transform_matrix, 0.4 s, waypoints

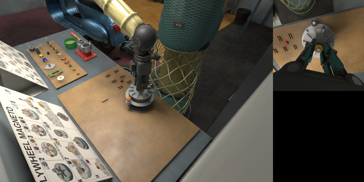R 638 -10 131, 0 0 -100, 74 67 0, 23. Base. Camera 1115 207 655, -60 -30 -74, -48 88 3
matrix: -0.675 0.738 0.000 0.638 0.738 0.675 0.001 -0.010 0.001 0.001 -1.000 0.131; gripper: 0.023
base: 0.000 0.000 0.000

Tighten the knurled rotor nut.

matrix: 0.107 0.994 0.001 0.638 0.994 -0.107 0.004 -0.010 0.004 0.001 -1.000 0.132; gripper: 0.000
